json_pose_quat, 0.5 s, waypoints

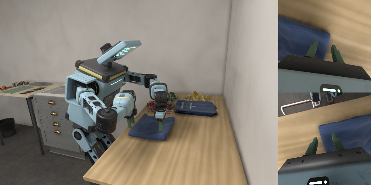R 302 -118 914, 0 9 -100, -1 100 9, 47. L 508 -114 916, 1 8 -100, 1 -100 -8, 46. Base. Camera 719 -1086 1448, -33 90 -29, 94 33 -5
{"right": {"position": [0.302, -0.118, 0.914], "rotation": [0.001, 0.003, -0.999, -0.046], "gripper": 0.047}, "left": {"position": [0.508, -0.114, 0.916], "rotation": [0.042, -0.999, -0.003, -0.004], "gripper": 0.046}, "base": [0.000, 0.000, 0.000]}

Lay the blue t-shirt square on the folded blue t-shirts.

{"right": {"position": [0.304, -0.120, 0.846], "rotation": [-0.002, 0.003, -0.999, -0.045]}, "left": {"position": [0.508, -0.118, 0.847], "rotation": [0.046, -0.999, -0.003, -0.004]}}
